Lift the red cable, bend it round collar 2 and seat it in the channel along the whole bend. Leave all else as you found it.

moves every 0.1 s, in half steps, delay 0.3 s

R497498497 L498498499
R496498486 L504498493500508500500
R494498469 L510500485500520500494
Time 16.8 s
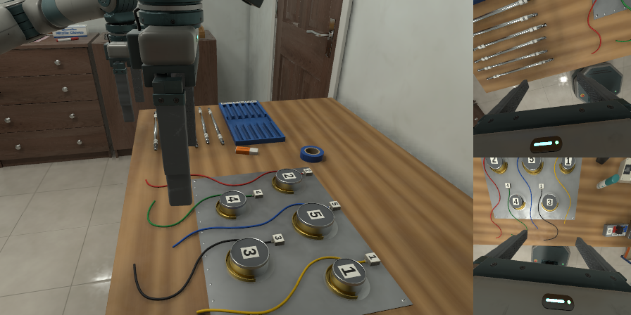C530 R485554338500600500510500400128e459498257 L433577445499600500510500401128e356526475

R493498442 L520502470500538500500e529486496
R490498419 L529506459500556500489
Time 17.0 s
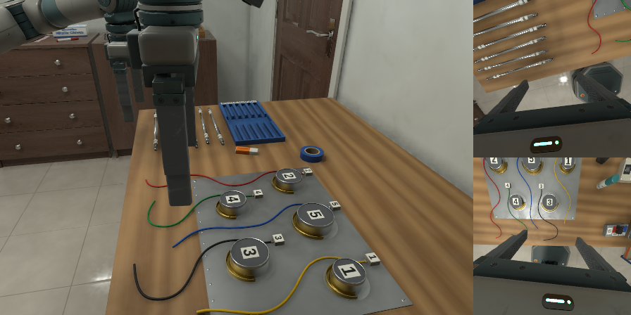C530 R485554337500600500510500400128e459498257 L433577445499600500509500400128e356526475

R488498402 L538508448500570500500
R486498392 L543510445501580498483
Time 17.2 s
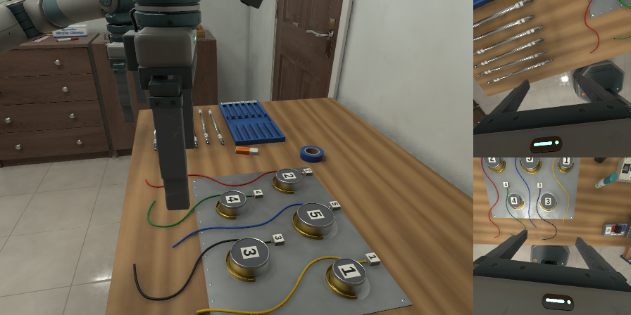C530 R484554333500600500510500400128e459498252 L435577443499600500499500400122e358524475

R486498392 L546512442500584497500
R486498398e486502408 L546514442498588499479e562466481
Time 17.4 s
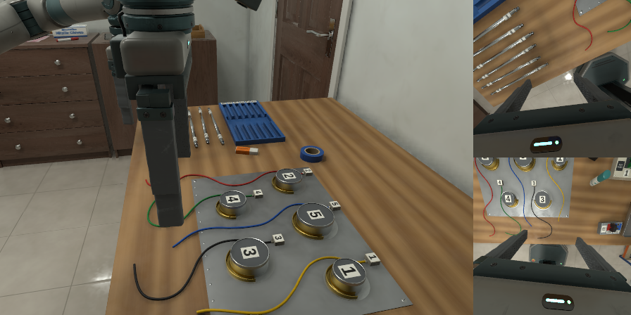C530 R483554327500600500510500400128e459498248 L438578440499600500484500401111e360524474

R489498416 L544516443498588499500e565468478
R491498435 L545518446498588499478e562472479
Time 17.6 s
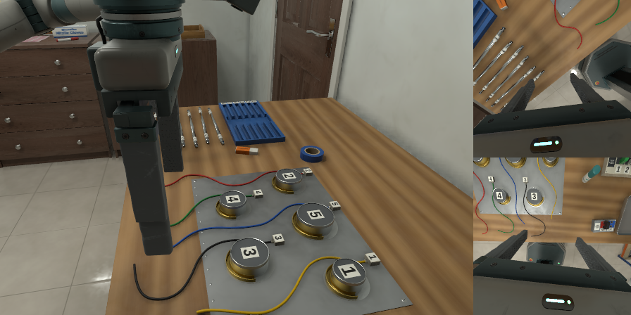C530 R482554315500600500510500400128e458499234 L443579434499600500454500411094e368519473

R492498460 L542520446498586499500e563480477
R495498481 L542522446500586497481e565484476
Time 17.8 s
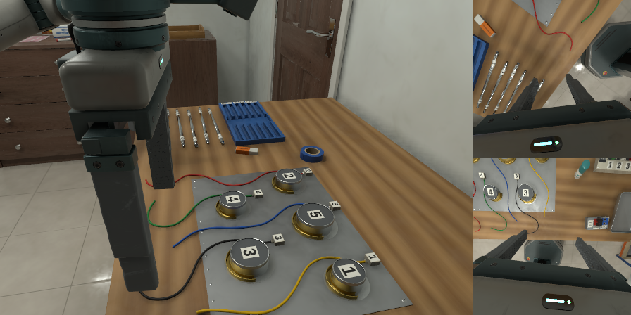C530 R481554307500600500510500400128e457499226 L447581428499600500431500427073e373516471

L542524446500586497500e565490476
L541528448500588497494e563494474
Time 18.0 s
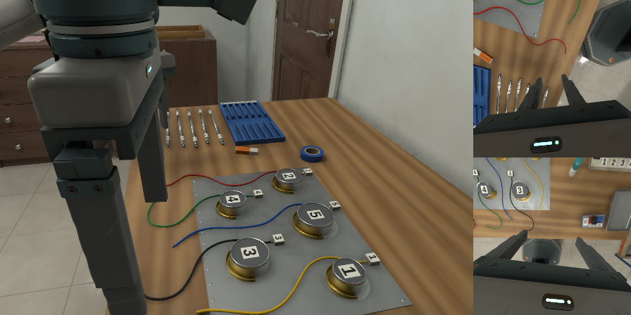C530 R481554303500600500510500400128e456499224 L450582425499600500418499443051e376515470

L538532451498588499500e563502474
L537538453498588499500e560506475
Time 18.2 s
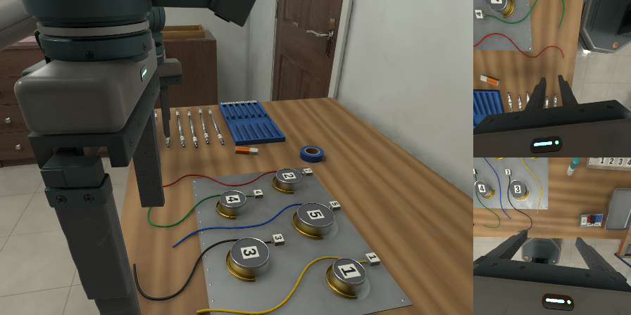C530 R481554302500600500510500400128e456499222 L454585420499600500406499467032e382513468

L533542457500582497500e555510478
L528548463500574497500e547514482
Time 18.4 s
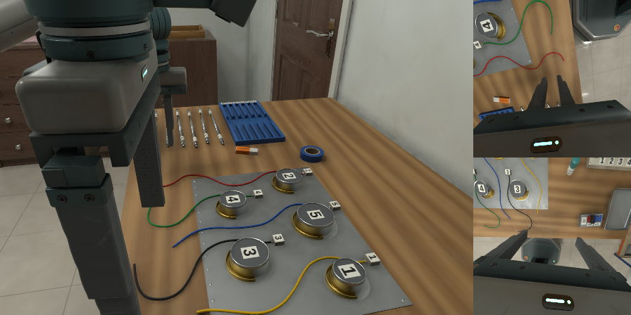C530 R481554302500600500510500400128e456499222 L459588415499600500400499501026e390512464

L520548473500558497500
L511548483500540500500
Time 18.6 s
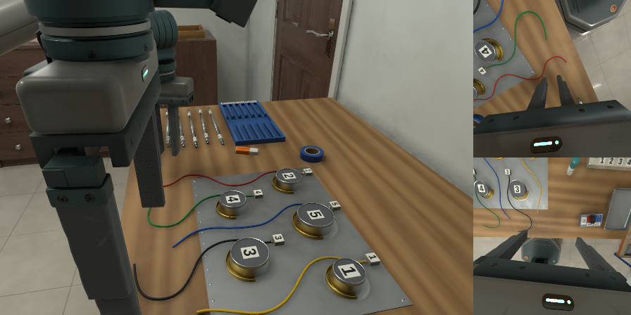C530 R481554302500600500510500400128e456499222 L462592411499600500404499527026e395513462

L505534491500522500500
L501518496
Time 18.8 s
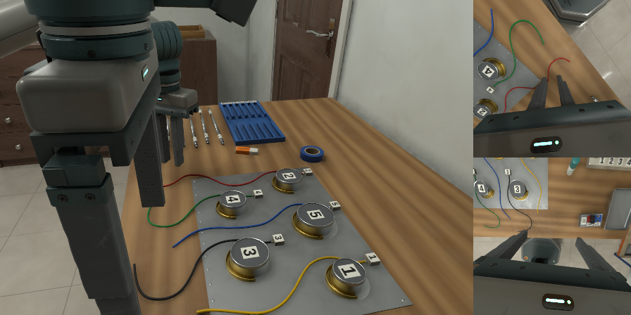C530 R481554302500600500510500400128e456499222 L464596409500600500410500543026e397514461

hold
hold
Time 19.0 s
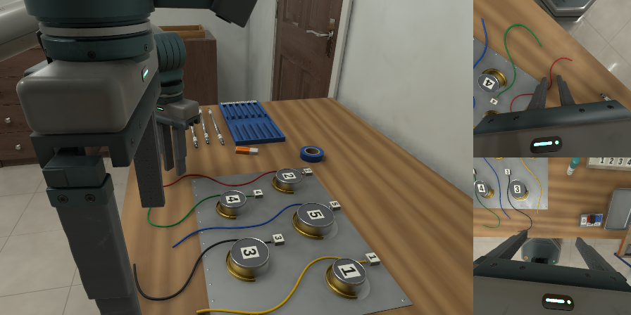C530 R481554302500600500510500400128e456499222 L465600407499600500415499553026e400515460

hold
hold
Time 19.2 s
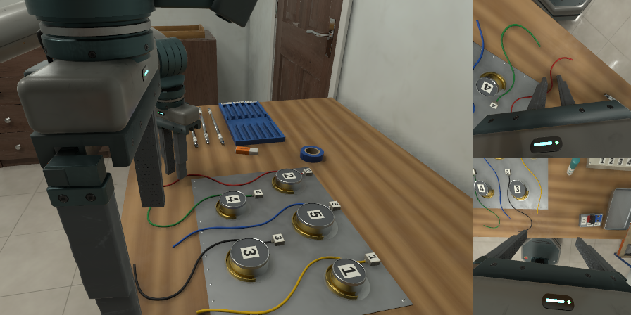C530 R481554302500600500510500400128e456499222 L465602407499600500416500555026e401517460

R498498496 L497496497
R497498495 L495494496
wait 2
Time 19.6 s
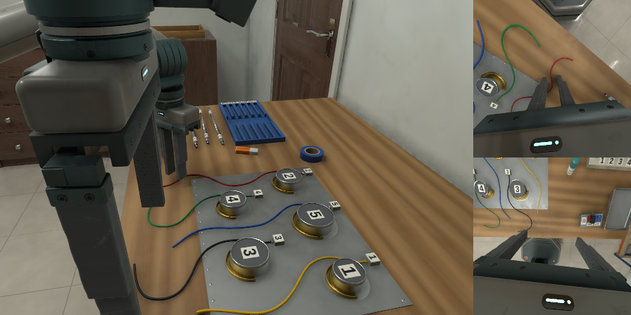C530 R481554302500600500510500400128e456499222 L465602407500600500416500555026e400517460

hold
hold
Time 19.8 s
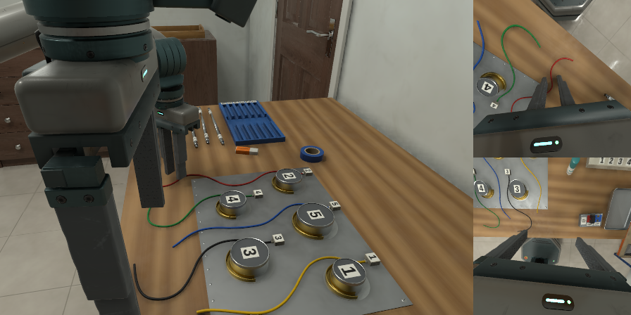C530 R480554302500600500510500400128e456499222 L465602407500600500416500555026e400517460

L498500499
L500506497
L500510497
L500512497
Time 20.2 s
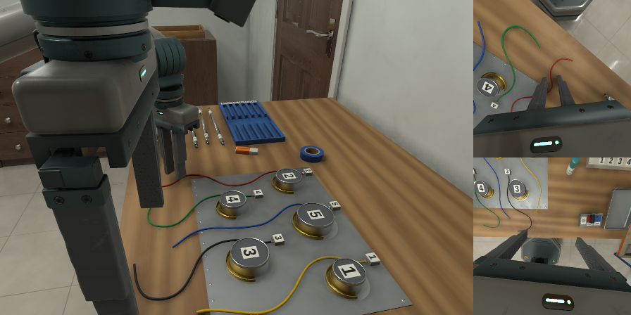C530 R480554302500600500510500400128e456499221 L465602407500600500416500555026e400517460

L498510499
L498510499
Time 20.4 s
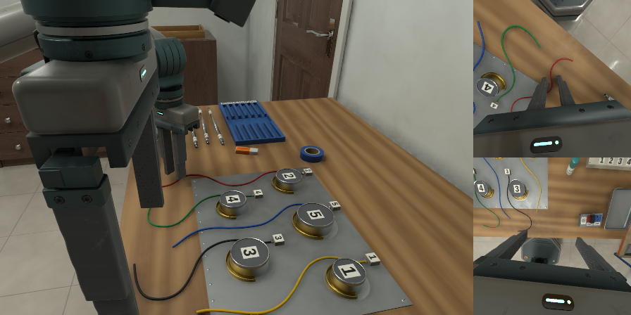C530 R480554302500600500510500400128e456499221 L465602407500600500416500555026e400517460

L498508499
L498508499
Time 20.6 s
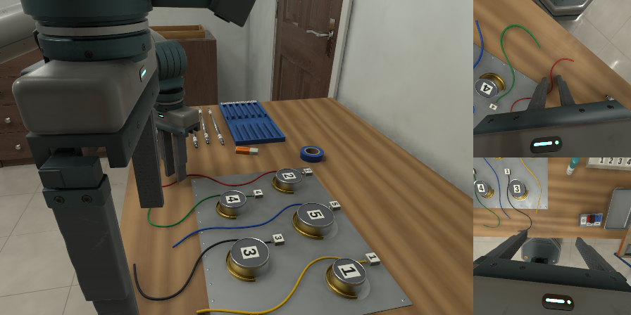C530 R480554302500600500510500400128e456499221 L465603407499600500416500555026e401517460

L498508499
L498508499
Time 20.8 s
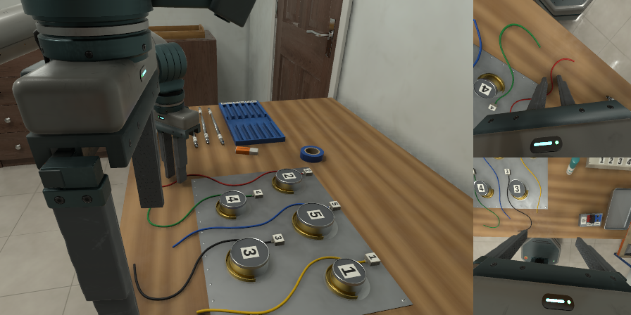C530 R480554302500600500510500400128e456499221 L465604407499600500416500555026e401518460

L500508497
L498498499
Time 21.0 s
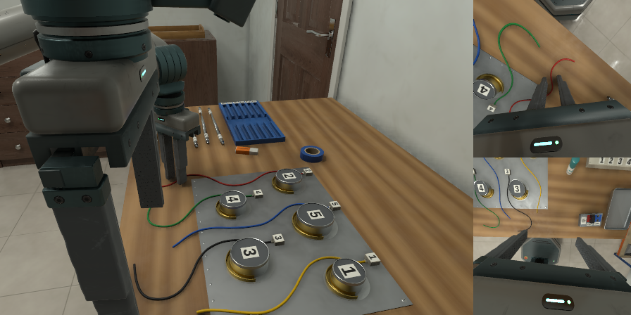C530 R480554302500600500510500400128e456499221 L465606407499600500416500555026e401518460

hold
hold
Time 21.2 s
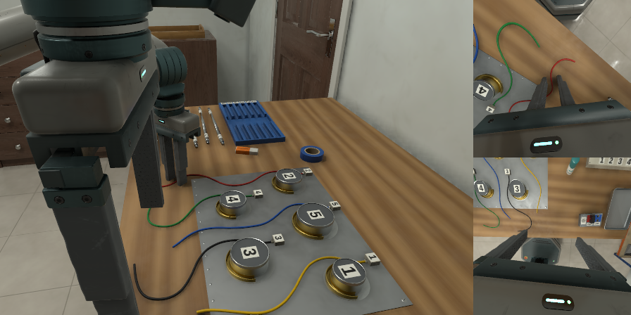C530 R480554302500600500510500400128e456499221 L465606407499600500416500555026e401519460

hold
hold
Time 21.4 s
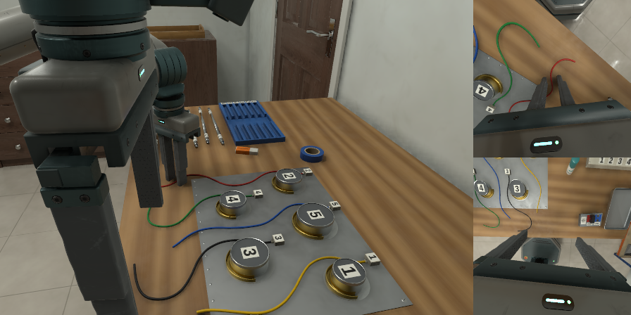C530 R480554302500600500510500400128e456499222 L465606407500600500416500555026e401519460

hold
L500498497500500500474
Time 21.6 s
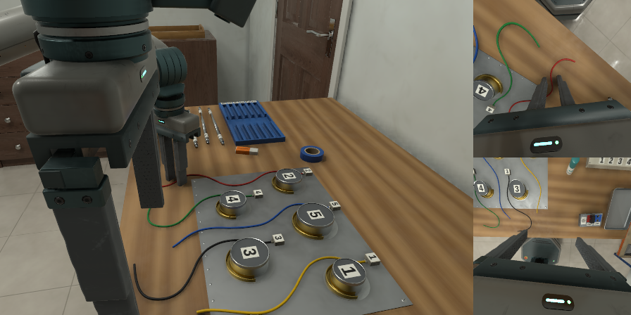C530 R480554302500600500510500400128e456499222 L465606407499600500416500555026e401519460

hold
hold
hold
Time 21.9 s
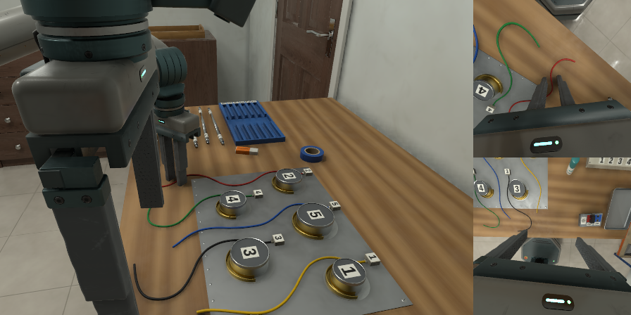C530 R480554302500600500510500400128e456499222 L465606407499600500416500555025e401519460

hold
hold
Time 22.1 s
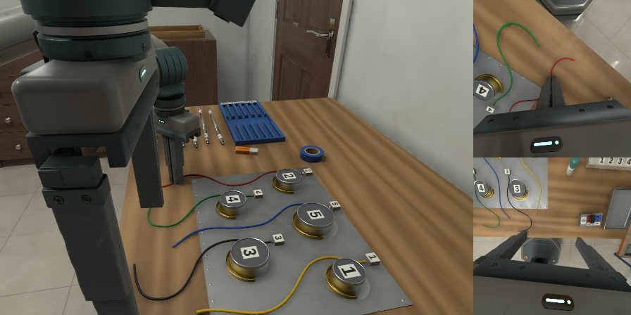C530 R480554302500600500510500400128e456499222 L465606407499600500416500555003e401519460

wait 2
L497480497498502499508
L496462499496506502500
L492442501492514509508
L487438503486520517500
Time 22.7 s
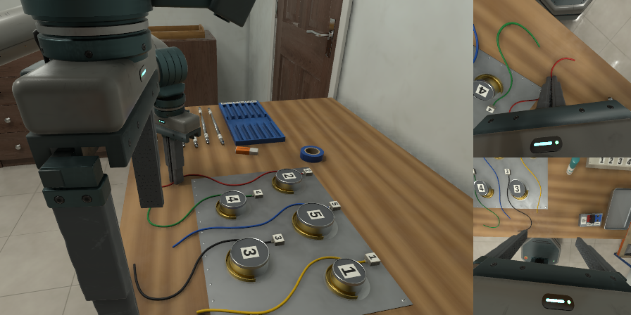C530 R480554302500600500510500400128e456499222 L465606407499600500416500555003e402519460

L482442503479526522500
L476450504476530522500
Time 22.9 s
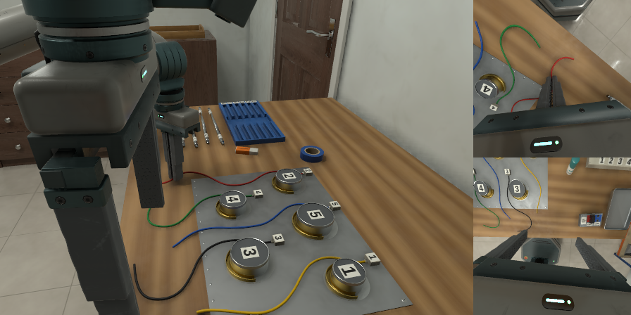C530 R480554302500600500510500400128e456499222 L465602407499600498417500556004e400518461

L469458506474530522500
L462466508475528521500e493506505
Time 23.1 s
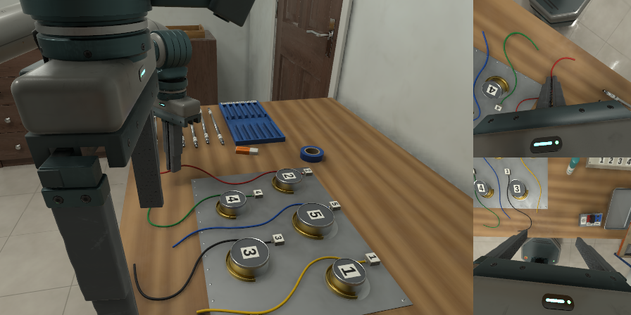C530 R480554302500600500510500400128e456499221 L463596407491599492423498564004e399517461

L461478509480520515500e489506507
L464486509488514508500
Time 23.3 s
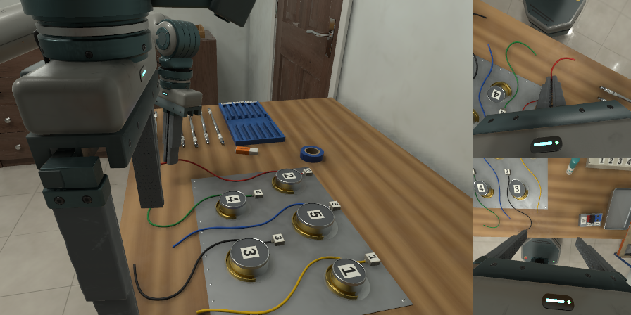C530 R480554302500600500510500400128e456499221 L462593408485598487428498569004e399517461

L475492505
hold
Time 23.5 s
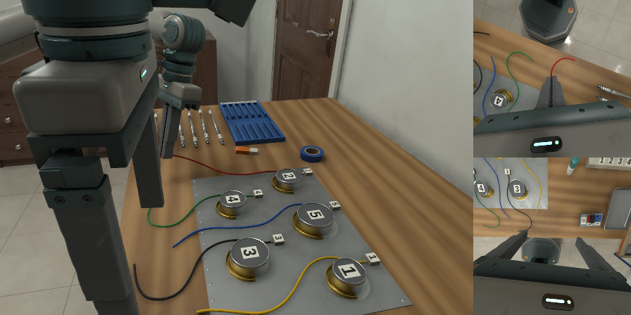C530 R480554302500600500510500400128e456499221 L458590409477595480435500576004e398518462

L493498499500500503500
hold
